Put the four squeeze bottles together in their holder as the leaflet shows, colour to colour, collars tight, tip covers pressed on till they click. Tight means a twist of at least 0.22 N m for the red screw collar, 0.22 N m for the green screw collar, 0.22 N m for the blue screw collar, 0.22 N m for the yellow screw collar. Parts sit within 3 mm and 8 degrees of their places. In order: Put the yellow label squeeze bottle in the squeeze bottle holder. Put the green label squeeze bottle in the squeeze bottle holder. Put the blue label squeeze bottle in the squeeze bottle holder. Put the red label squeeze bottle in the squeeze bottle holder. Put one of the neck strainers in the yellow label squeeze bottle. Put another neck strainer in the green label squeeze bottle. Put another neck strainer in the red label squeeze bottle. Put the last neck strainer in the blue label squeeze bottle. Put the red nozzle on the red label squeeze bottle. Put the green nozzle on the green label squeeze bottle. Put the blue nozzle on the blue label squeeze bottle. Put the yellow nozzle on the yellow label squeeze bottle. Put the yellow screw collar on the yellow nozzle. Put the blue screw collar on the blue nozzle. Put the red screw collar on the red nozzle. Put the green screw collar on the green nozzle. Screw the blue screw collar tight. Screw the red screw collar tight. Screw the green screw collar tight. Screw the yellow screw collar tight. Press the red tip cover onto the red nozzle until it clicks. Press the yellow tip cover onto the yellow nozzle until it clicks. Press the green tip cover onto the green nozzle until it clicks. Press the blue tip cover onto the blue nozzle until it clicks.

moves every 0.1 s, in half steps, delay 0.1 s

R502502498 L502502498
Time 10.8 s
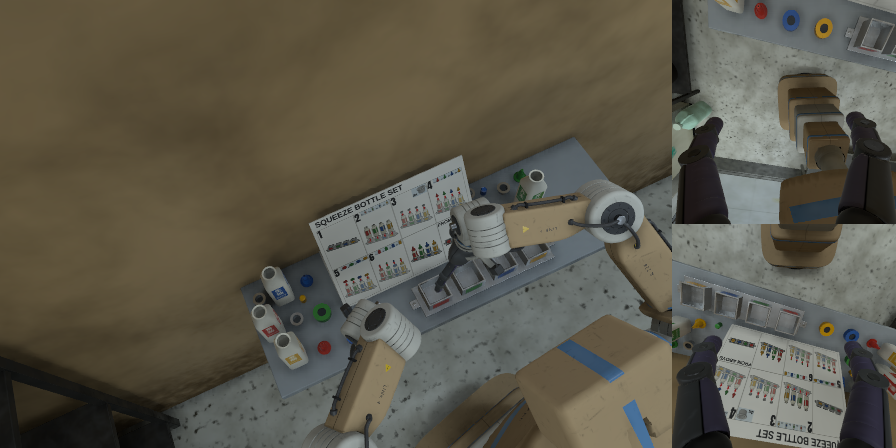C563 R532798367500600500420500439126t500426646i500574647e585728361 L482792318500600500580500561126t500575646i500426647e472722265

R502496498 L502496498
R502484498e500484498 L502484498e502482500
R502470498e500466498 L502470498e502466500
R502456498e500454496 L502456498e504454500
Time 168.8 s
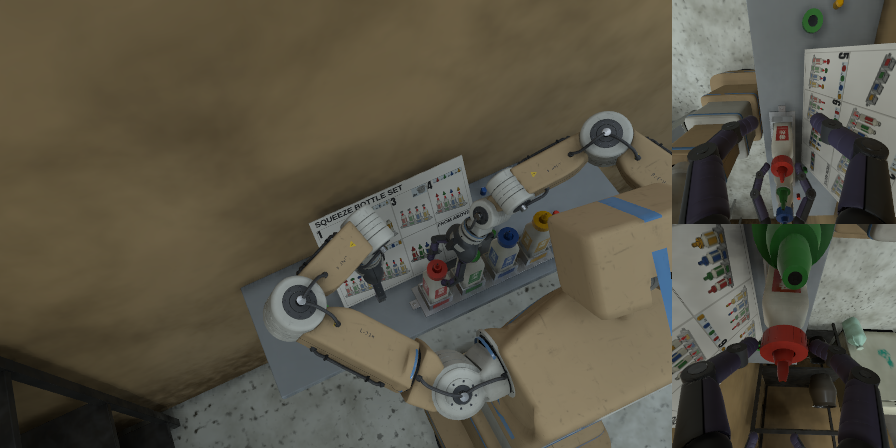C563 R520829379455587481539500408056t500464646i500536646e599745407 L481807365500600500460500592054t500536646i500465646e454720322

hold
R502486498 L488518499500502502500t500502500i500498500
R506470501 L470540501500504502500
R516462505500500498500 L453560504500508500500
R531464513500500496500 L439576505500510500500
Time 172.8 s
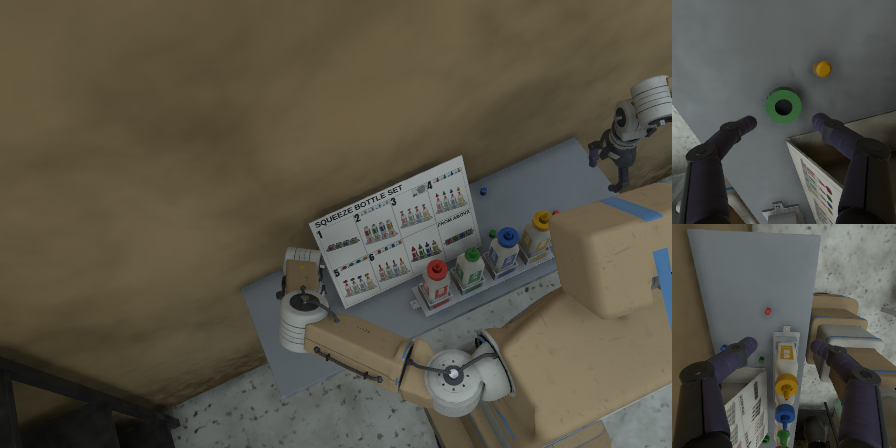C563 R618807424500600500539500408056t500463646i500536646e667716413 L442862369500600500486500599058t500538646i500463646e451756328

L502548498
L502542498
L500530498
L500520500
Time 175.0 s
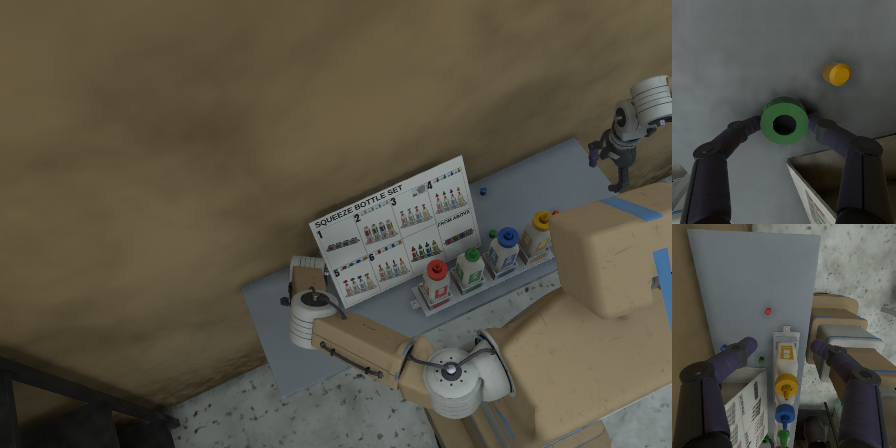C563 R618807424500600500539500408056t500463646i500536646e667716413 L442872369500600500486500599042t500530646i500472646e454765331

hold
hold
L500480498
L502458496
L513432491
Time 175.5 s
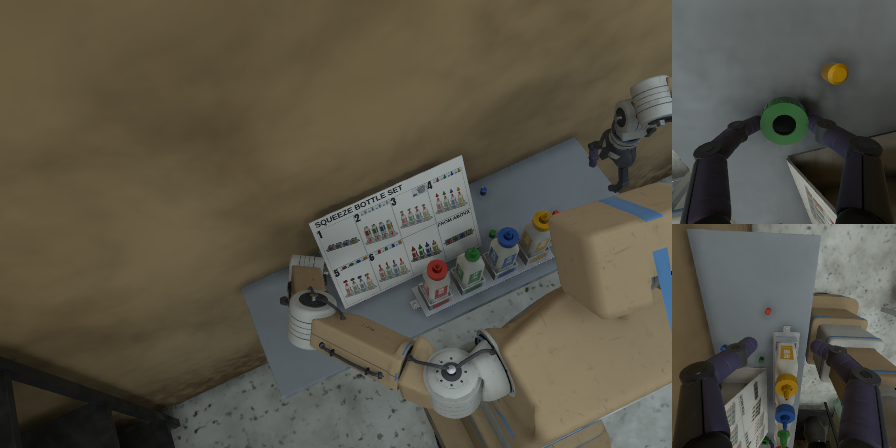C563 R618807424500600500539500408056t500463646i500536646e667716413 L442870369500600500486500599042t500530645i500471646e454764330

L525418486
L543412486
L561416489
L574424501
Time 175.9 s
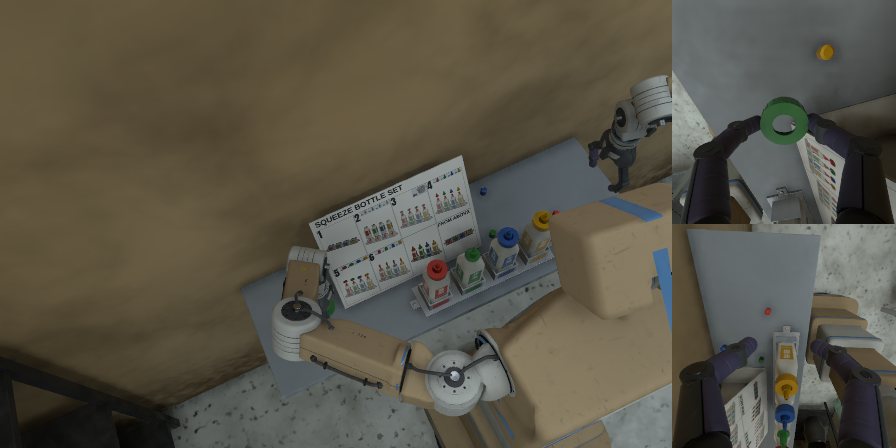C563 R618807424500600500539500408056t500463646i500536646e667716413 L448853367499600501486499599042t500530645i500471646e449753323

L583432515
L588440524
L592444530e524464548
L592446532
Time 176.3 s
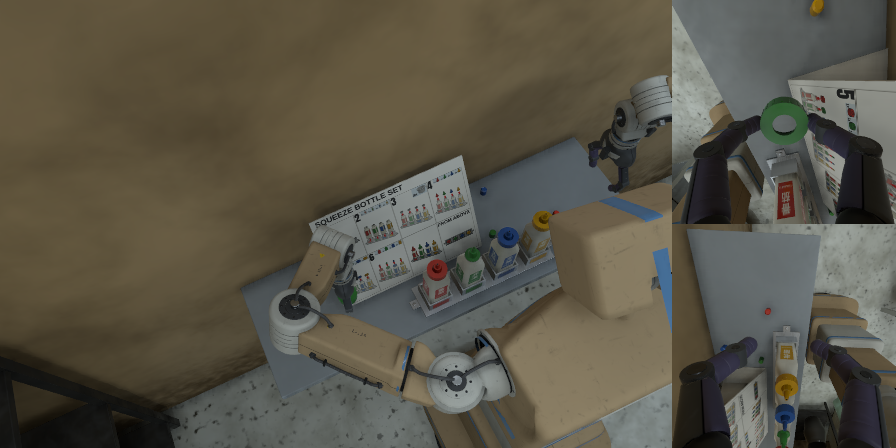C563 R618807424500600500539500408056t500463646i500536646e667716413 L465839370499600501486499599042t500530645i500471646e449745324

L594444532
L592446528e541454556
L592446528e549446557
L594446528e555444555
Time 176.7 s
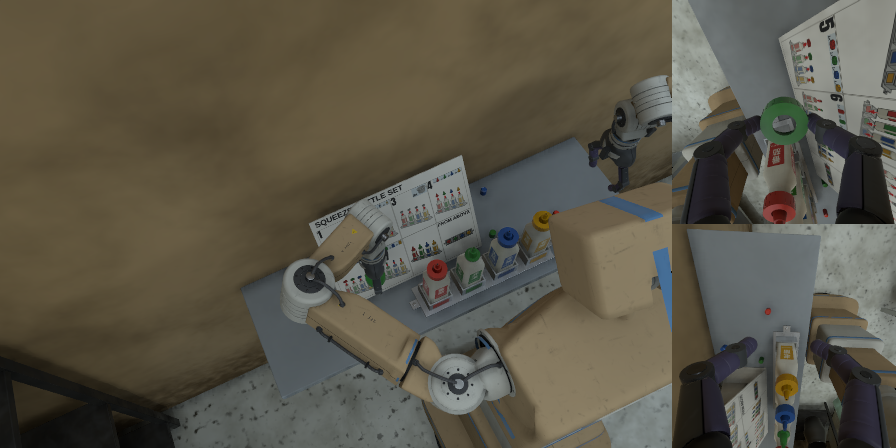C563 R618807424500600500539500408056t500463646i500536646e667716413 L484827377499600501486499599042t500530645i500471646e456737335

L592450526e558450549
L594450526e562456548
L596456523e564468546
L603462521e574464545
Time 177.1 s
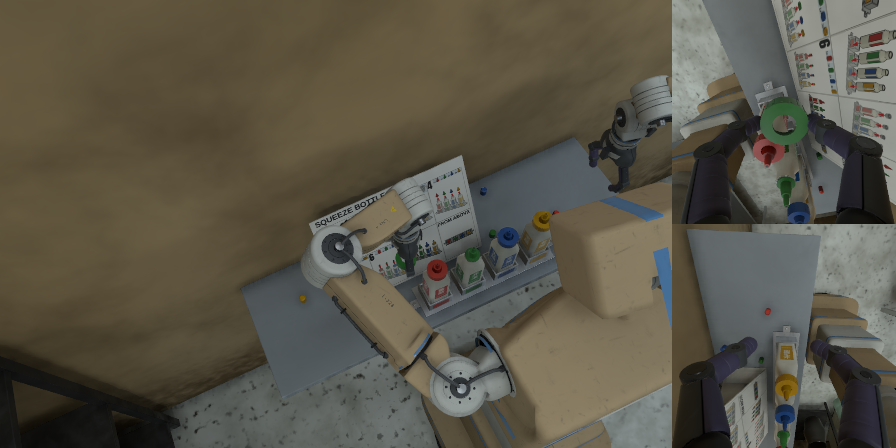C563 R618807424500600500539500408056t500463646i500536646e667716413 L503816383499600500486499599042t500530645i500471646e468727346

L603470519e581460539
L605480513
L606488509
L598500505
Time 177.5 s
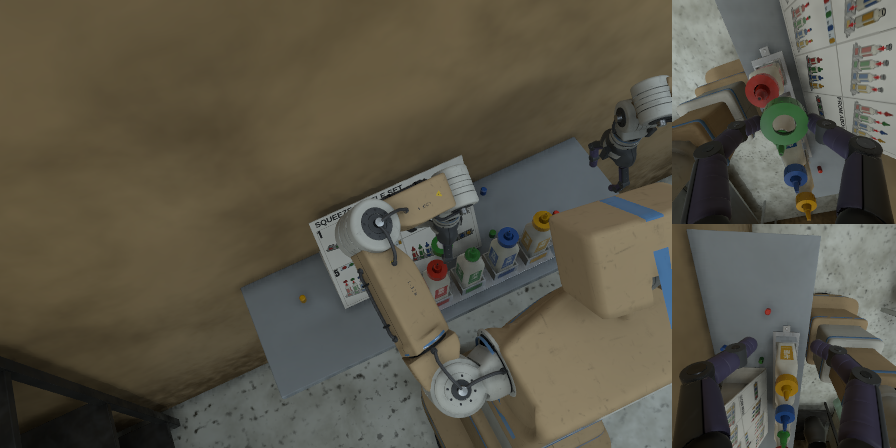C563 R619807424500600500539500408056t500463646i500536646e667716413 L525810387499600500486500599042t500530645i500471646e484720355

L584510501
L558518499
L534522497
L514516497
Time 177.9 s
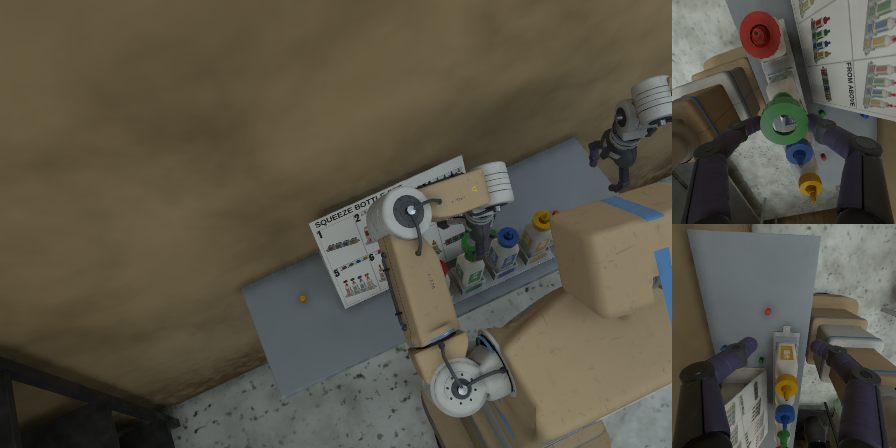C563 R619807424500600500539500408056t500463646i500536646e667716413 L541813388499600500486500599042t500530645i500471646e499723362

L504506498
L500502498
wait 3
L498502496
hold
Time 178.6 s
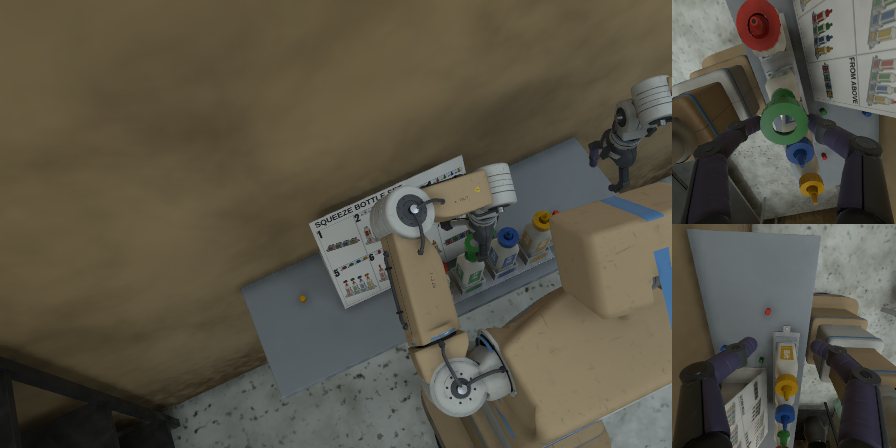C563 R619807424500600500539500408056t500463646i500536646e667716413 L541814388500600500486500599042t500530645i500471646e499723362

L498502496
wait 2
L498510496
L498520496
L498538496
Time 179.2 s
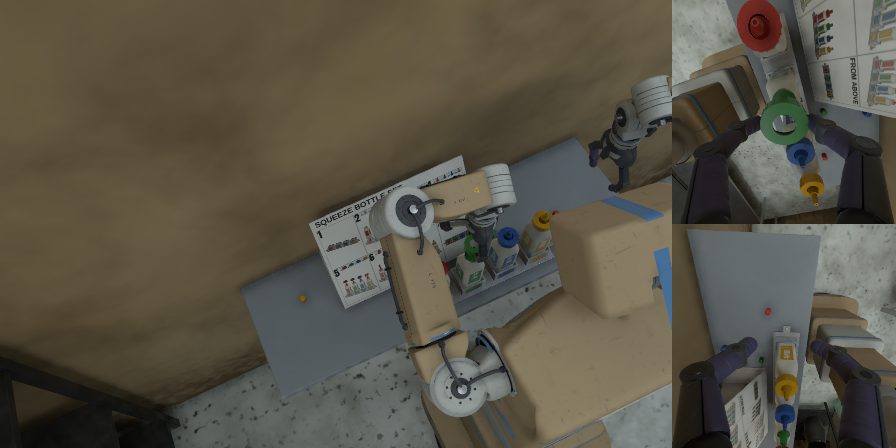C563 R619807424500600500539500408056t500463646i500536646e667716413 L541814387500600500486500599042t500530645i500471646e499724362

L500552498
L500556498
L500548498
L498532498
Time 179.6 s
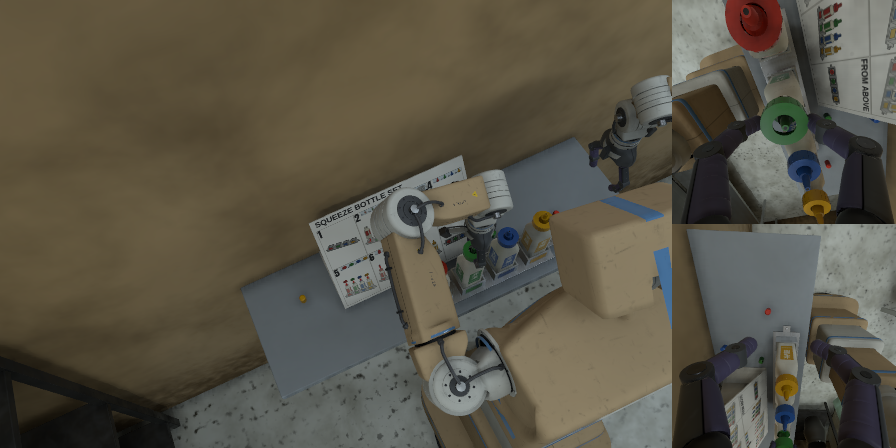C563 R619807424500600500539500408056t500463646i500536646e667716413 L541823387500600500486500599042t500530645i500471646e499730364

L498520498t500482495i500525492
L498510496t500494499i500509499
Lt500501500i500499500
Lt500503500i500497500
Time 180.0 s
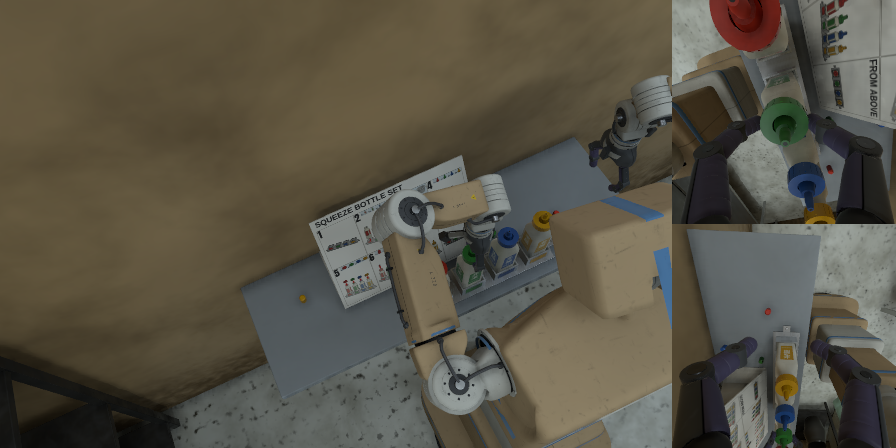C563 R619807424500600500539500408056t500463646i500536646e667716413 L541828387500600500486500599042t500530645i500471646e500733365

Lt500505500i500495500
hold
L500502498t500502500
Lt500501500i500498500
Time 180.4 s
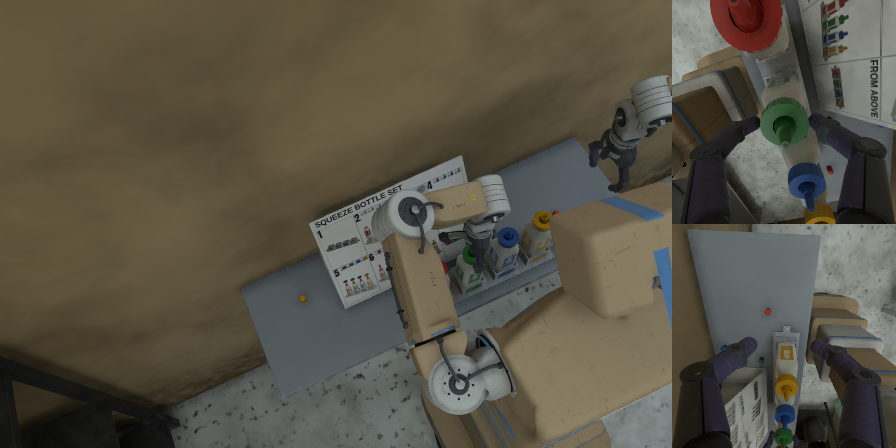C563 R619807424500600500539500408056t500463646i500536646e667716413 L541828387500600500486500599052t500535646i500466646e499733365

hold
hold
R479502486500480500500 L500486498i500499500
R456506476500458500500 L498470498500496500500
R437508466500432500500 L488462495500470500500
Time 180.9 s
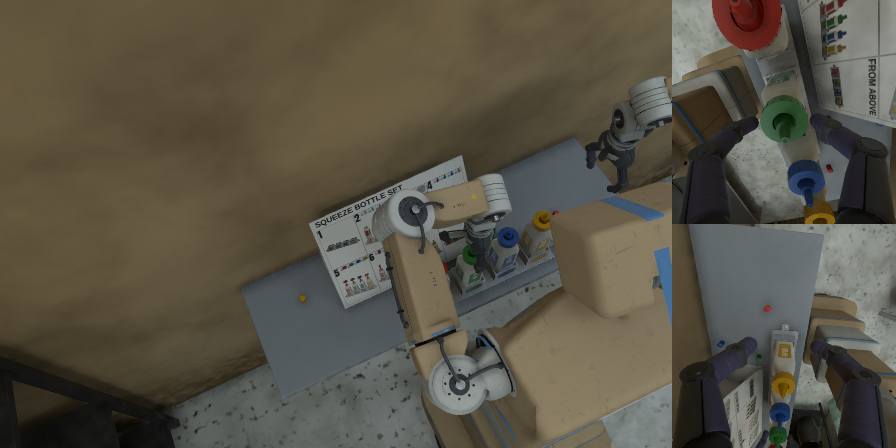C563 R616807422500600500548500412056t500463646i500536646e666716413 L541826387500600500485500599054t500536646i500465646e500733365

R427510461500412500500e425486507 L481462492500442498500t500502500i500498500e475476486
R425510459500400500500e419484503 L471466487500418500500
R431508464500400500500e426488499 L467472487500408500500e469474483
R433508466500398502500e430492498 L465476487500402500500e470478481
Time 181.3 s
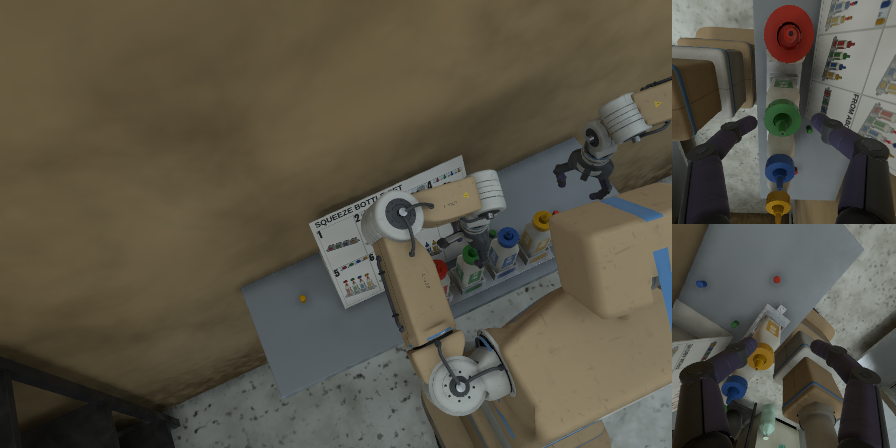C563 R601809415501600500590500457056t500463646i500536646e651714415 L537818386500600500444500583057t500537646i500464646e495728363

R437508466500402502500 L467478487498404500500e471484483
R439510466500402502500 L469482487498402500500e474480482
R439510466500398500500 L469484487500400500500e474482482
R441510469500400500500 L467488487500402500500e471494483
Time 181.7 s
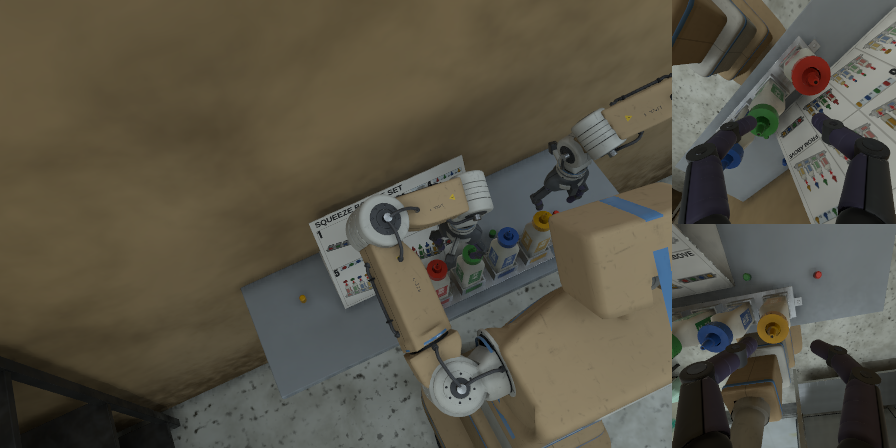C563 R588811409500600500596500527056t500463646i500536646e636712414 L530814384500600500404500528058t500538646i500463646e489724359

R437512466500398502500 L465492485500400500500e470488479
R439518464500400502500 L467504483500404500500e474492482
R437522464500400502500 L470514481500402500500e471510487
R433530468500404502500 L476528482498400500500e472526496
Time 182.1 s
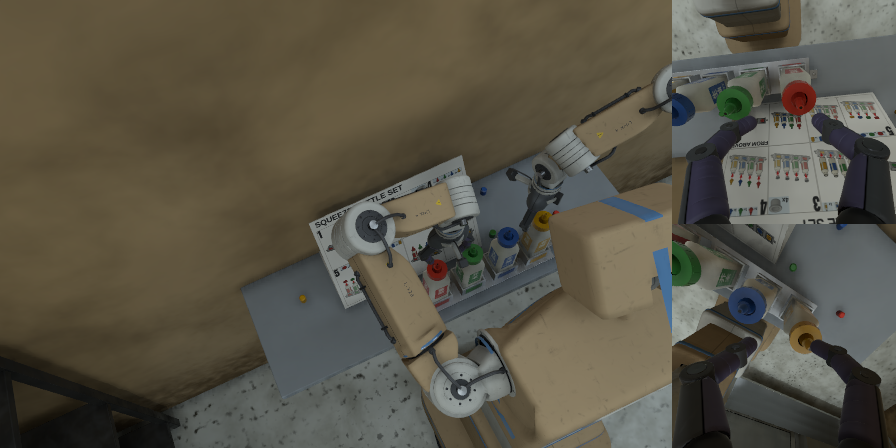C563 R575813402501600500553500585056t500463646i500536646e622712410 L523813381500600501409500458058t500538646i500463646e483722355

R438536474500416502500 L481538484498404500500e478532500
R457538482502436500500 L489540489500418500500
R477534488502458502500 L495536492502438500500
R492520495500480502500 L501522494502466500500
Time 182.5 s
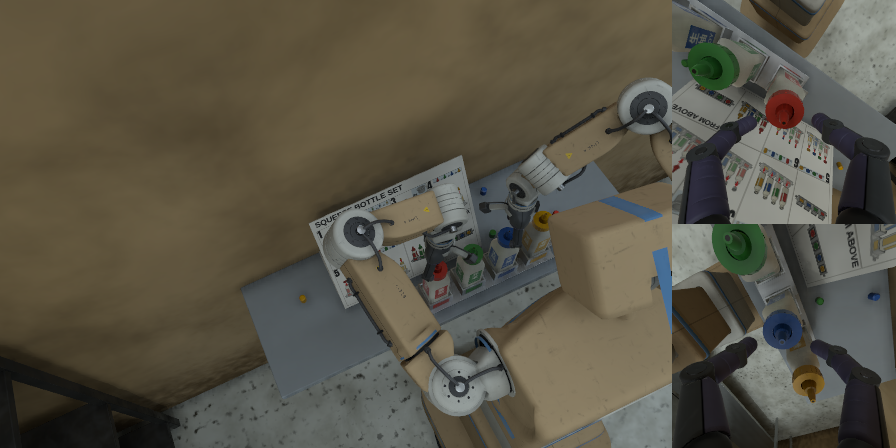C563 R564820397501600500502500600056t500463646i500536646e608716405 L519820378500600500452500413058t500538646i500463646e478728354

L502508498500488500500
L502502498
hold
hold
hold
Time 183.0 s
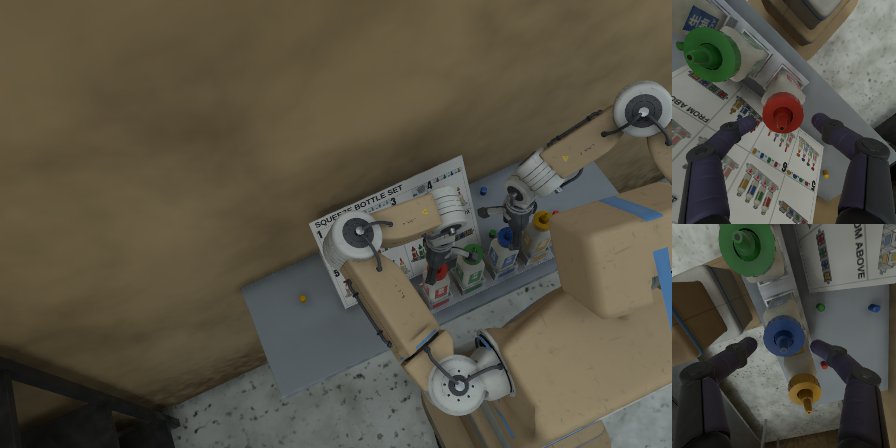C563 R563822397500600500497500600056t500463646i500536646e606717404 L519822378500600500460500408058t500538646i500463646e477731355

hold
L504500500
hold
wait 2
R502506498 L498506498
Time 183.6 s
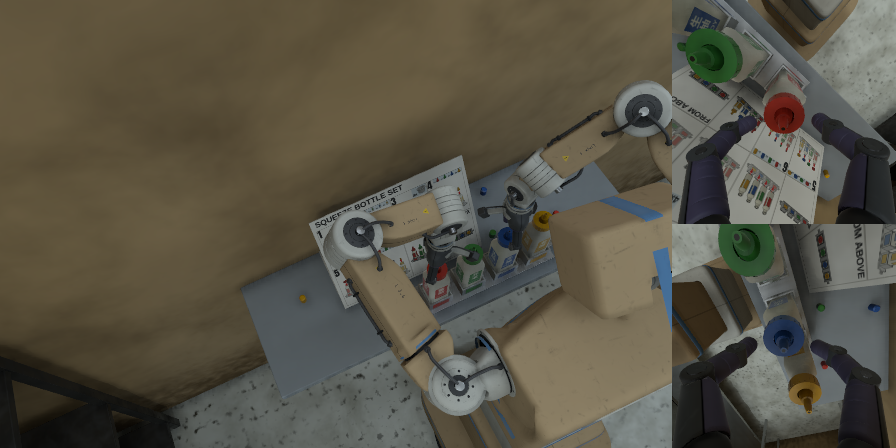C563 R563822397500600500497500600056t500463646i500536646e606717404 L519822378500600500460500408058t500538646i500463646e477730355

R502512498 L498512500
R502522498 L498522500
R500530498 L500530498
R502528498 L500528498
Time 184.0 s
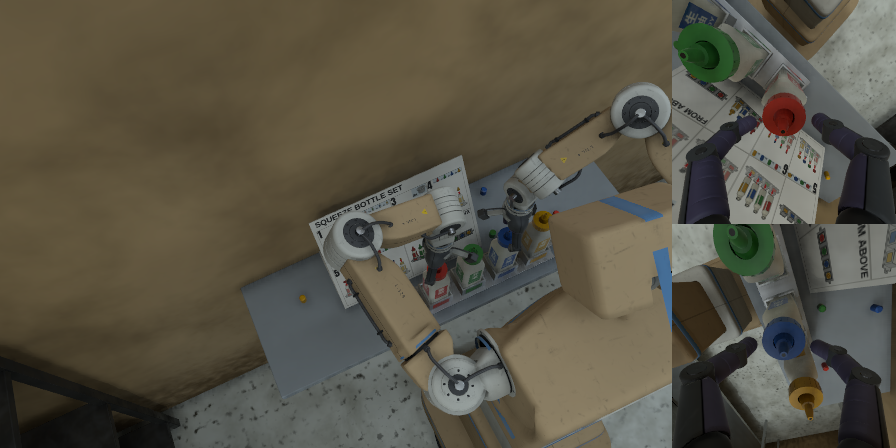C563 R563825397500600500497500600056t500463646i500536646e606719405 L519825378500600500460500408058t500538646i500463646e477732355

R502518498 L502518498
L502508498
R500504496
hold
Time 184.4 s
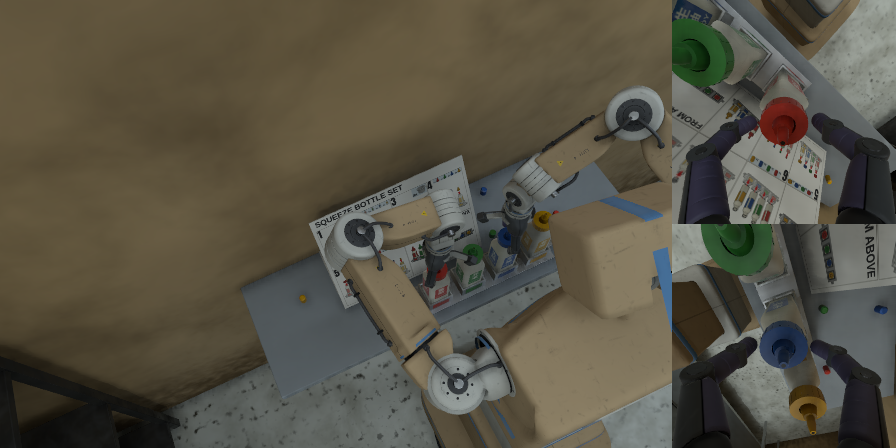C563 R564828397500600500497500600056t500463646i500536646e605722405 L519828378500600500460500408058t500538646i500463646e477735356

Rt500505500i500495500 Lt500495500i500505500
hold
Rt500505500
Rt500505500i500495500 Lt500496500i500505500
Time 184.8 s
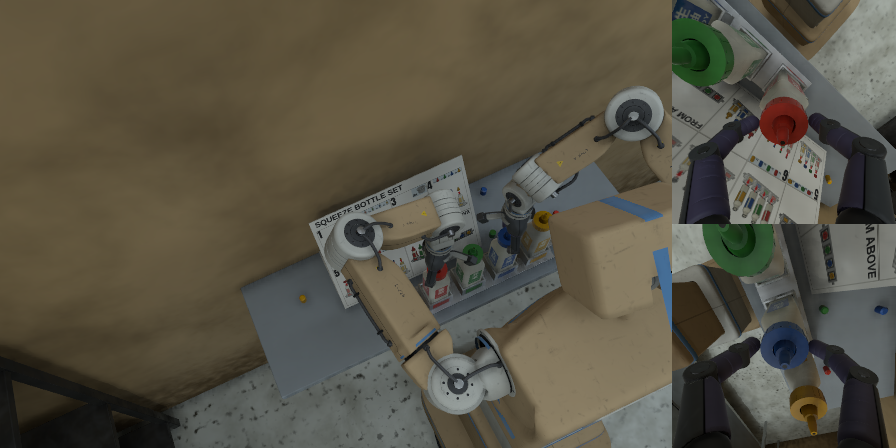C563 R563828397500600500497500600049t500468646i500533646e604722405 L519828378500600500460500408050t500534646i500467646e477735356

Rt500505500i500495500 Lt500496500i500505500
Rt500503499i500494499 Lt500496500
Rt500512497i500481495 Li500506499
Rt500520493i500469489 Lt500488497i500519495
Rt500523492i500467487 Lt500479493i500531489
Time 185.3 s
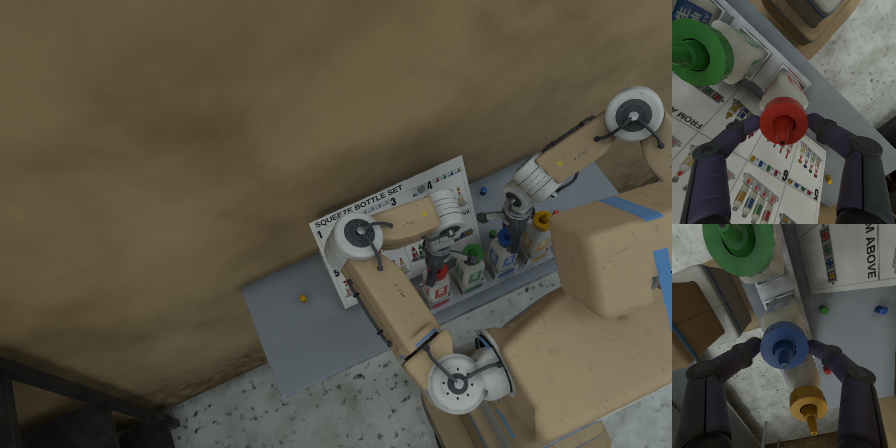C563 R563828397500600500497500600044t500470646i500530646e604722405 L519828378500600500460500408045t500531646i500470646e477735356

Rt500524492i500466487 Lt500477492i500533487
Lt500476492i500534487
hold
hold
R502502498500546500500 L502502498500546500500
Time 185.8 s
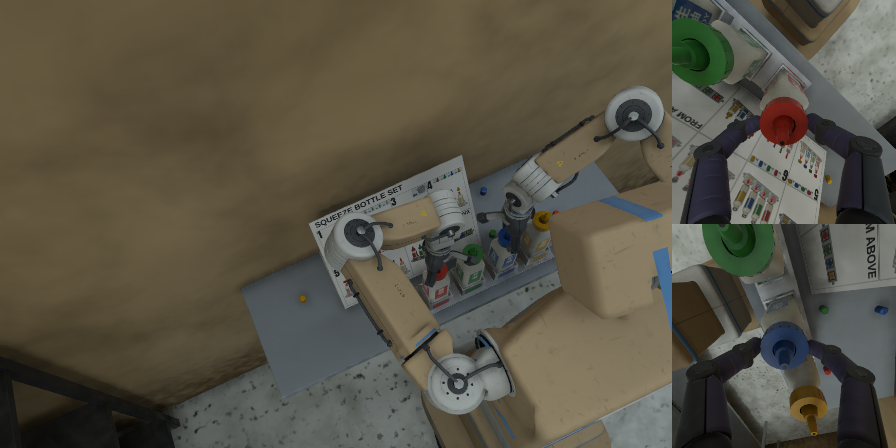C563 R563828397500600500497500600042t500471645i500530646e604722405 L519828378500600500460500408041t500529645i500471646e477735356

R502502498500592500500 L502502498500592500500e508484501
R502500500502614500500 L502502498500614500500
R502500500502612500500 L500502498500614500500
R500502498500612500500 L500502498500612500500
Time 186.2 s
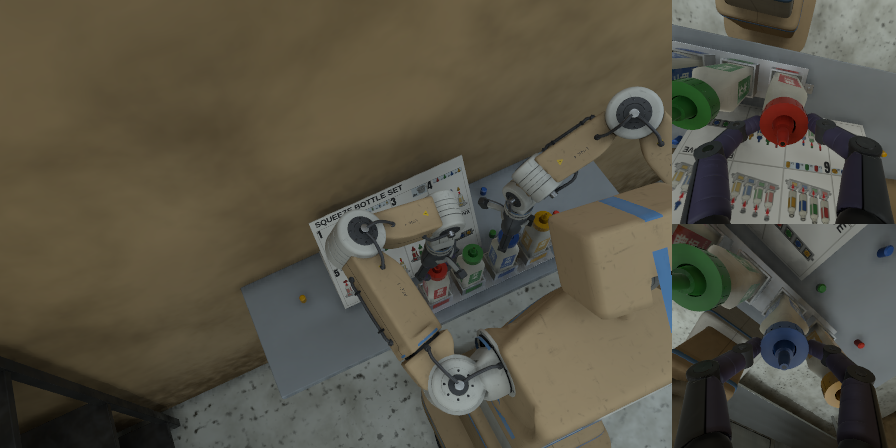C563 R563828397500600500556500583042t500471645i500530646e606725408 L519828378500600500414500449041t500529645i500471646e478733356

R500502498500614500500 L502502498500612500500e510480501
R502502498500616500500 L502502498500616500500
R502502498500614500500 L502502498502614500500
R502502498500616500500 L500502500502616500500
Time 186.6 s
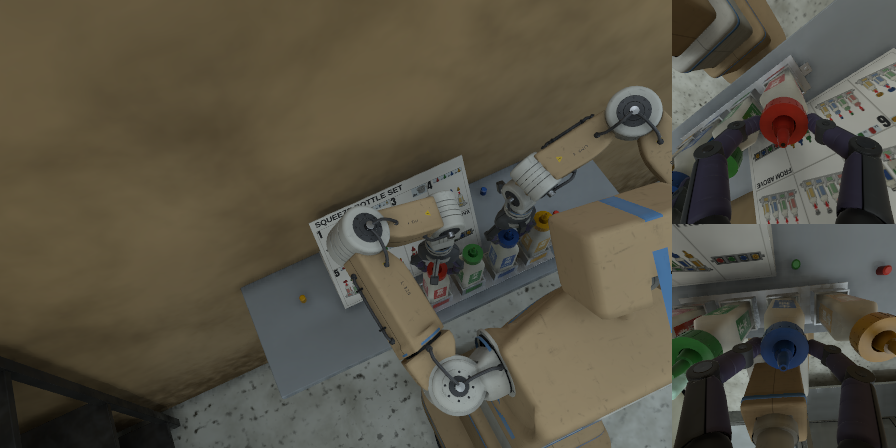C563 R563828397500600500599500517042t500471645i500530646e607730410 L519828378500600500404500527041t500529645i500471646e480730356

R502502498502616500500e503516506 L500502500500616500500e508482499
R502502498502614500500 L500502500500616502500
R500502498500614500500 L502502498500616500500
R500502498500614500500e500508502 L502502498500612500500
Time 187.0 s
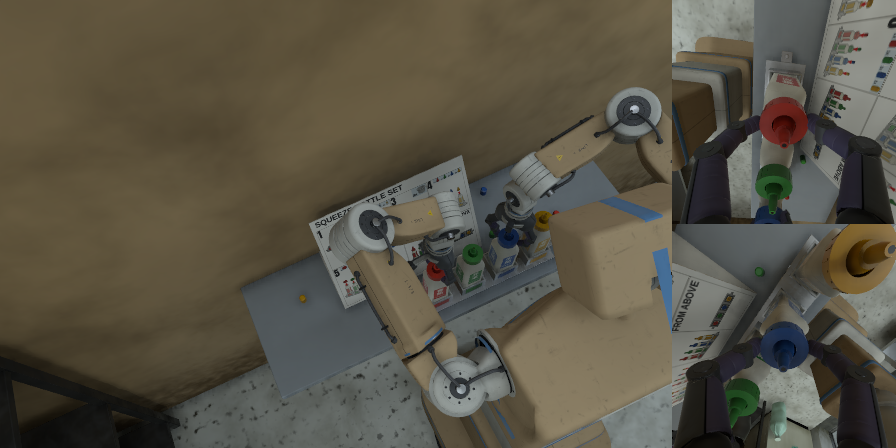C563 R564828397500600500572500430042t500471645i500530646e609736413 L519828378500600500465500594041t500529645i500471646e482726356

R500502498500614500500e500498500 L500502498502612500500
R502502498500612500500 L502502498502614500500
R500502498500614500500e500498500 L500502498500614500500e514480499
R500502498500614500500 L500502500500614500500
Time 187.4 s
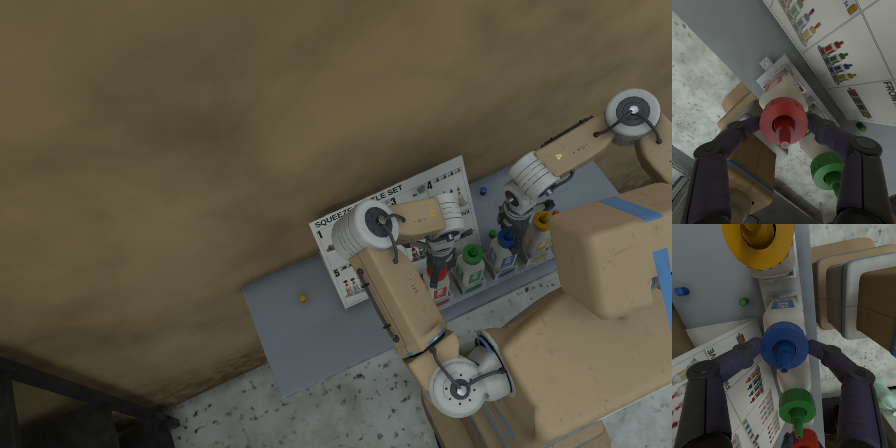C563 R564828397500600500508500400042t500471645i500530646e609736413 L519828378500600500535500593041t500529645i500471646e483724356

R502500498500614500500e500494498 L502502498500614500500e506492501
R502500498500614500500 L502502498500614500500
R500502498500612500500e498496498 L500502498500612500500
R500502498500616500500e500496500 L500502500500614500500e496502500
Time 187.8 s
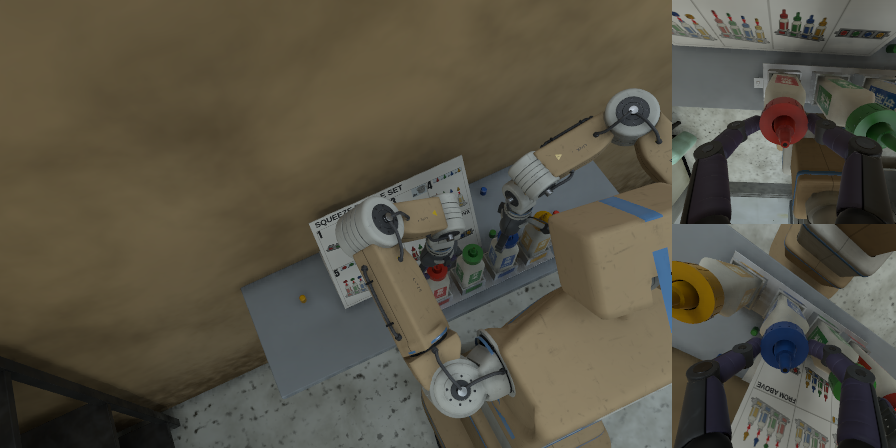C563 R564828397500600500433500426042t500471645i500530646e609736413 L519828378500600500592500538041t500529645i500471646e486722356

R502502498502614500500e500500500 L502502498500616500500
R500502498500614500500e502498500 L500502498500614498500e496498498
R502502498500608502500 L500502498500606500500
R500500498500568500500 L502502498500568500500
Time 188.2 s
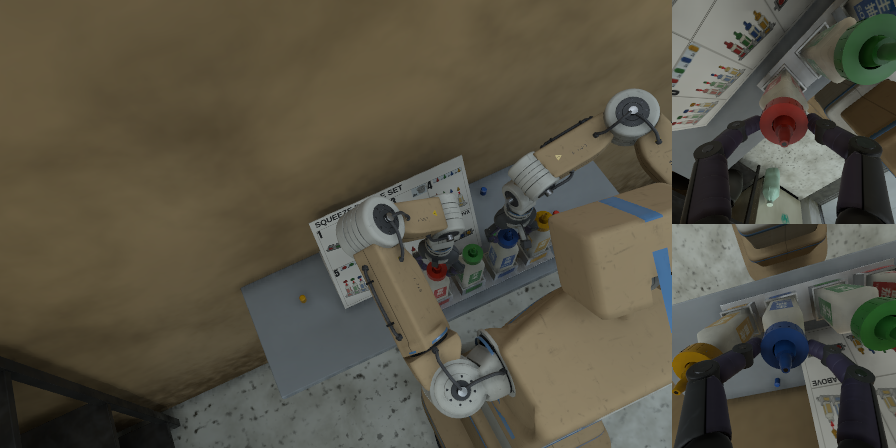C563 R563829397500600500400500498042t500471645i500530646e608736413 L519828378500600500591500459041t500529645i500471646e486721356

R502500498500528500500
hold
L500500498500500500500
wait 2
Rt500518495i500474492 Lt500482495i500526491
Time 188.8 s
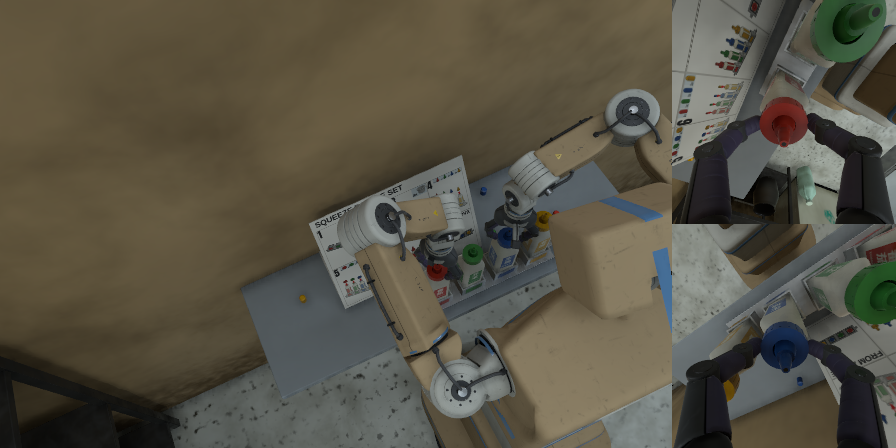C563 R564828397500600500402500519044t500470646i500530646e609737413 L519828378500600500581500441043t500530646i500470646e487720356

Rt500506499i500491498 Lt500494499i500509498
Rt500499500i500501500 Lt500501500i500499500
Rt500497500i500503500 Lt500503500i500497500
Rt500496500i500504500 Lt500505500i500495500
hold
Rt500498500 Lt500502500
Rt500498500 Lt500501500
R500502498500492500500i500501500 L502502498502492500500
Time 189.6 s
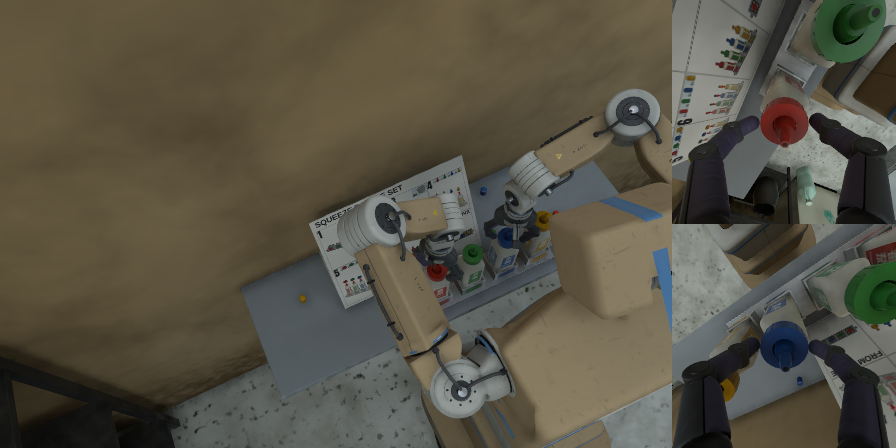C563 R564828397500600500402500519052t500466646i500534646e609737413 L519828378500600500581500441053t500535646i500466646e486720356

R500502498500454500500 L502502498502454500500
R500502498500412500500t500499500e497478494 L500502498500414500500
R502502498500390500500 L500502498500390500500
R502500498500388500500 L500502498500386500500t500501500
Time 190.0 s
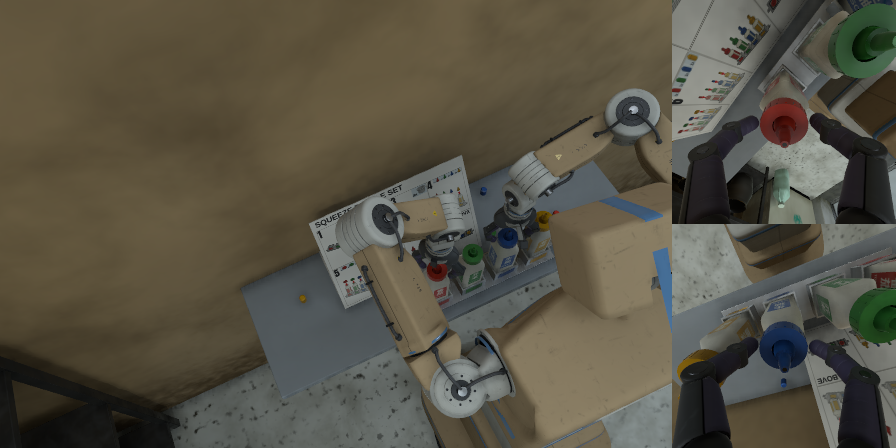C563 R563829397500600500401500488054t500465646i500535646e608735412 L519828378500600500595500468053t500535646i500465646e485722356

R500500500500386500500 L502502498500386500500i500499500
R500502498500386500500e493474489 L502502498500386500500e494514501
R502502498500384500500 L502502500500384500500
R502502498500386500500 L500502498500386500500
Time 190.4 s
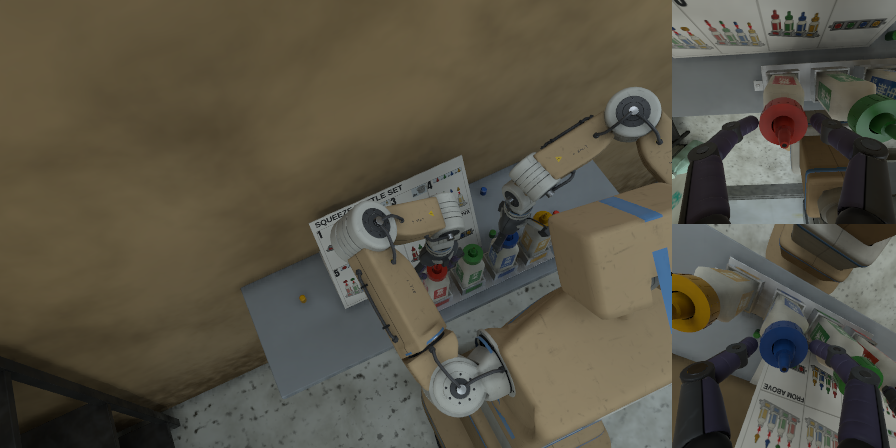C563 R563829397500600500441500419054t500464646i500535646e607731410 L519828378500600500588500548054t500536646i500465646e483725356

R500500498500386500500 L502502498500386500500
R500500498500384500500e493474485 L502500498500384500500e494510499
R502502498500384500500 L500500498500384502500
R502502498500386500500 L502502498500386502500
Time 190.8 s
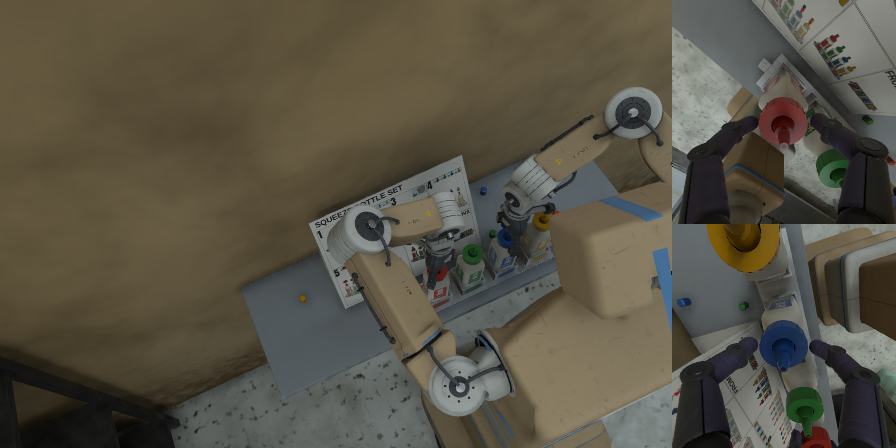C563 R563828397500600500519500402054t500464646i500535646e606726408 L519828378500600500525500597055t500536646i500465646e480729356

R502500498500384500500 L502502498500384500500
R500500500500384500500e499488494 L502502498500384500500
R500502498500386500500e502496500 L500502498500386500500
R502502498500388500500e502500502 L500502498500386500500
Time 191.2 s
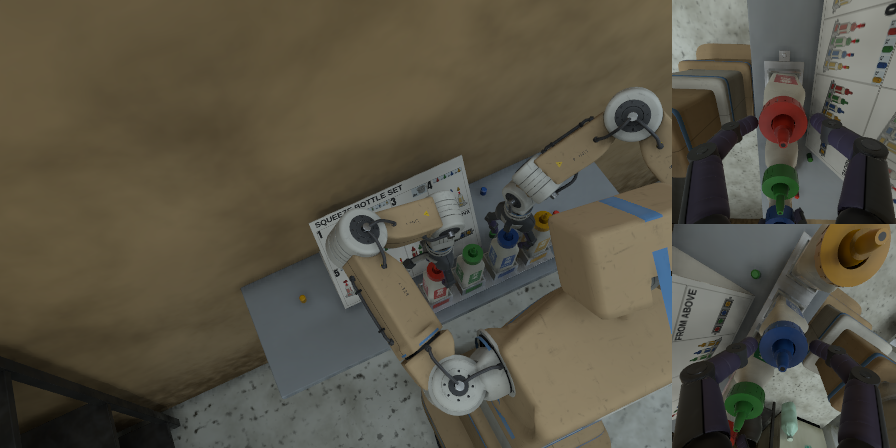C563 R563828397500600500585500448054t500464646i500535646e604723405 L519828378500600500446500584055t500536646i500465646e479732356

R502502498500386500500e502500502 L502500498500384500500
R502502498500388500500 L502502498500388500500
R500502498500384500500e504502502 L502502498500386500500e498508500
R500500498500384500500 L500502498500386500500
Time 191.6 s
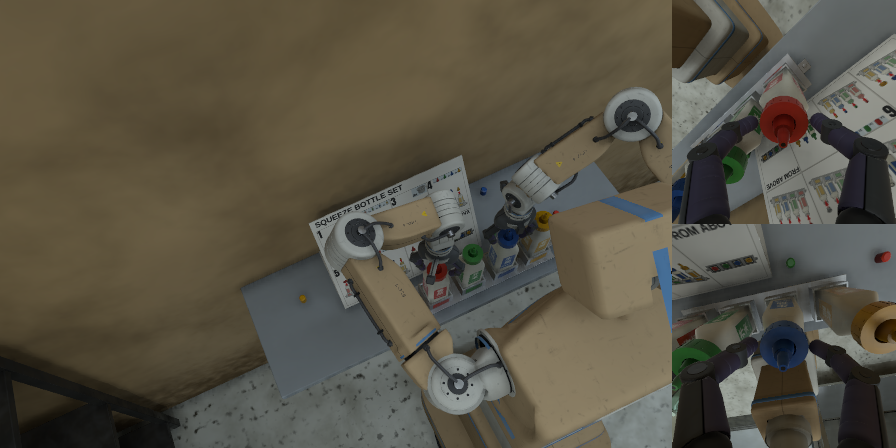C563 R564829397500600500597500526054t500464646i500535646e604722405 L519828378500600500401500517055t500536646i500465646e477735356

R502500500500386500500e504502504 L502500498500386500500e504494500
R502500500500386500500 L502500498500384500500
R502502498500386500500e502502502 L502502498500386500500e500500500
R500502498500392500500 L500502498500394500500
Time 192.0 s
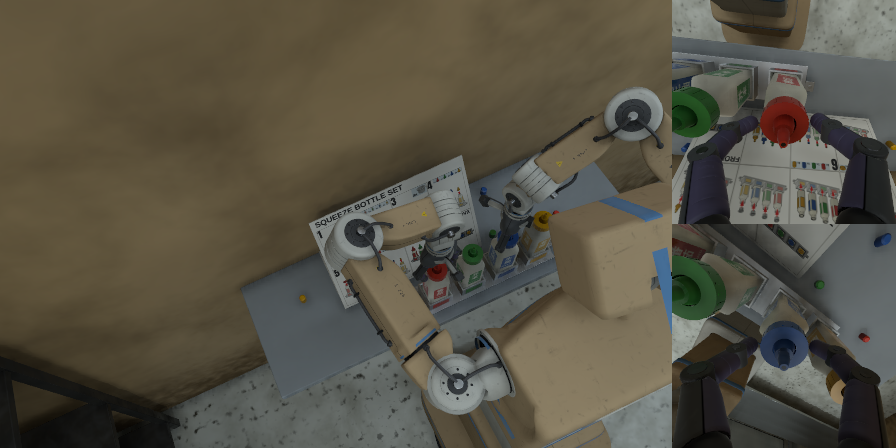C563 R563828397500600500547500588054t500464646i500535646e604722406 L519828378500600500420500440055t500536646i500465646e477735356

R502502498500432500500 L500500498500432500500
R502502498500474500500
R502502498
Rt500505500i500495500 L502502498500500500500t500495500i500505500
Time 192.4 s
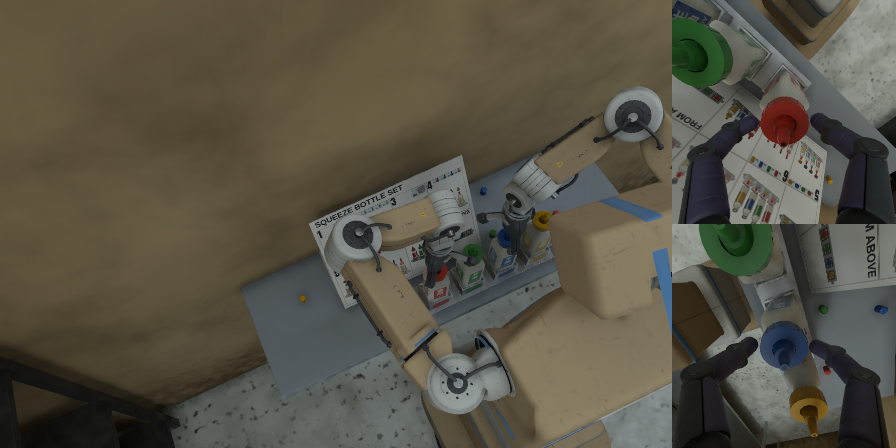C563 R563828397500600500497500600054t500464646i500535646e604722405 L519828378500600500460500408055t500536646i500465646e477737356

hold
hold
Rt500505500i500495500 Lt500495500i500505500
Rt500503499i500495499 Lt500501500
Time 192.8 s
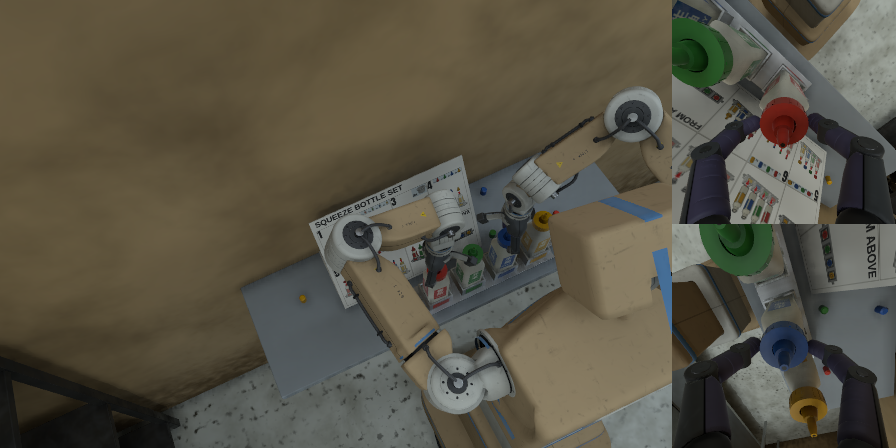C563 R563828397500600500497500600045t500469646i500531646e604722405 L519828378500600500460500408046t500531646i500469646e477737356

Rt500512497i500482495 Lt500496499i500507499
Rt500520494i500470490 Lt500487497i500519495
Rt500523493i500467488 Lt500477493i500530489
R502500498500508500500t500524492i500467487 L500502498500508500500t500476493i500532488
R502502498500546500500 L500502498500546500500t500475492i500533487
R500502498500586500500 L502502500500588500500t500476492
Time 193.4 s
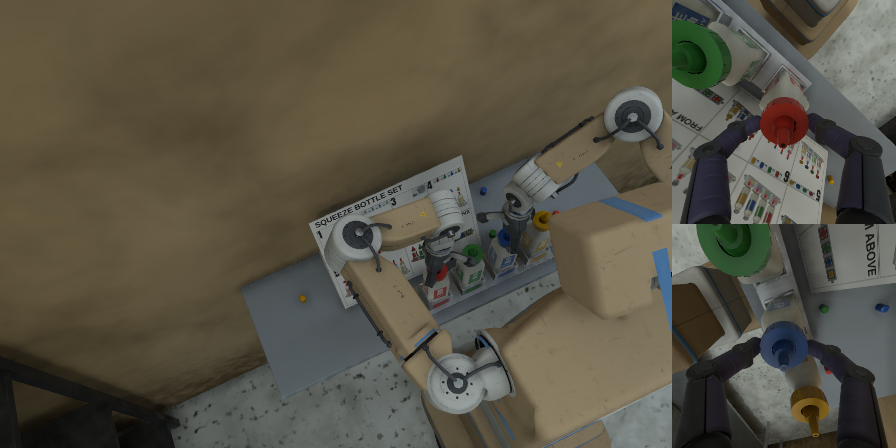C563 R564829397500600500503500600042t500471646i500529646e604722405 L519829378500600500455500411042t500530646i500471646e477737356

R500500498500608500500 L502502500500608500500e506480501
R500502498500616500500 L502502500500614500500
R502502498502616500500 L502502498502616500500
R502502498502614500500 L502502498502616500500
